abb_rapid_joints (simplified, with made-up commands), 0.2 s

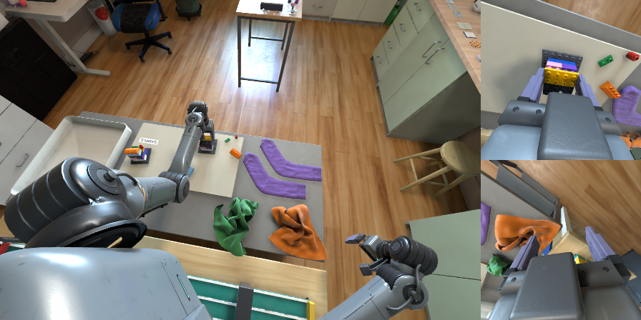R joints 20 -7 8 87 -31 -108 25, 530 -211 194, 0 0 -100, 0 -100 0, 94. L joints 12 11 44 74 5 -90 -2, 375 595 82, 0 0 -100, 74 -67 0, 63. Torso joints 558. Base. Head 53 64. Camera 197 50 910, 26 35 -90, 80 -60 0
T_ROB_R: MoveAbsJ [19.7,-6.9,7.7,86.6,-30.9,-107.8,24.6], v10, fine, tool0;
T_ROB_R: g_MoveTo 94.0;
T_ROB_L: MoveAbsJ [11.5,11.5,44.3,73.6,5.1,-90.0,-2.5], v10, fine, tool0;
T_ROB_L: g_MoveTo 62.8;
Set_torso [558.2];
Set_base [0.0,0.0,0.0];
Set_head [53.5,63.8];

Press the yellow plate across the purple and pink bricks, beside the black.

T_ROB_L: MoveAbsJ [11.5,11.4,44.3,73.0,5.2,-89.3,-2.4], v20, fine, tool0;
T_ROB_L: g_MoveTo 49.2;
Set_base [-0.1,0.1,0.0];
